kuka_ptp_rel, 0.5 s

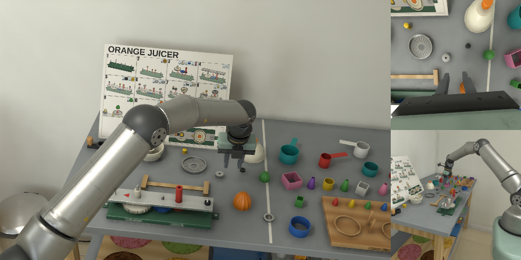R joints 40 51 -1 63 10 59 -49, 588 -424 99, 18 2 -98, 8 -100 0, 31. Torso joints 532. Base. Camera -473 -351 990, 81 4 -59, 9 -99 5

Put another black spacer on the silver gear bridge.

PTP_REL {A1 -0.75, A2 19.10, A3 -0.28, A4 -27.25, A5 2.93, A6 1.92, A7 9.58}
